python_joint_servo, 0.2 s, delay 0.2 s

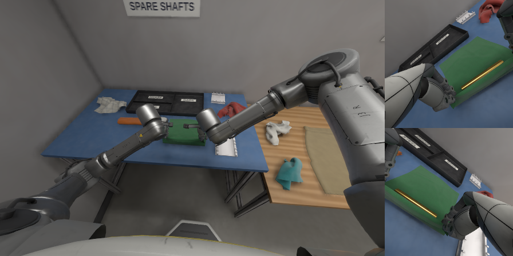R joints 93 33 -115 117 45 -62 122, 569 -5 64, -14 0 -99, 99 0 -14, 0, tips 17 42 133, 25 52 135, 5 50 134, -12 51 131. L joints 27 37 -37 122 25 -97 54, 570 199 64, -15 1 -99, -99 0 15, 0, tips 17 -41 133, 25 -52 135, 8 -51 135, -11 -52 131. Torso joints 832. Base. Head 5 48. Camera 134 8 629, 66 6 -75, 9 -100 0
right.servo_j([1.623, 0.583, -2.003, 2.036, 0.786, -1.089, 2.131])
right.gripper.move(0.000)
right.move_thumb(0.017, 0.042, 0.133)
right.move_index(0.025, 0.052, 0.135)
right.move_middle(0.005, 0.050, 0.134)
right.move_ring(-0.012, 0.051, 0.131)
left.servo_j([0.468, 0.638, -0.647, 2.132, 0.435, -1.694, 0.945])
left.gripper.move(0.000)
left.move_thumb(0.017, -0.041, 0.133)
left.move_index(0.025, -0.052, 0.135)
left.move_middle(0.008, -0.051, 0.135)
left.move_ring(-0.011, -0.052, 0.131)
torso.move(0.832)
base.move(0.000, 0.000, 0.000)
head.move(0.087, 0.838)

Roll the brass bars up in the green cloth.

right.servo_j([1.627, 0.565, -1.999, 1.925, 0.913, -0.993, 2.010])
right.move_thumb(0.021, 0.076, 0.115)
right.move_index(0.019, 0.030, 0.124)
right.move_middle(0.006, 0.039, 0.129)
left.servo_j([0.525, 0.615, -0.633, 2.014, 0.517, -1.685, 0.908])
left.move_thumb(0.022, -0.078, 0.113)
left.move_index(0.018, -0.030, 0.124)
left.move_middle(0.005, -0.040, 0.128)
torso.move(0.833)
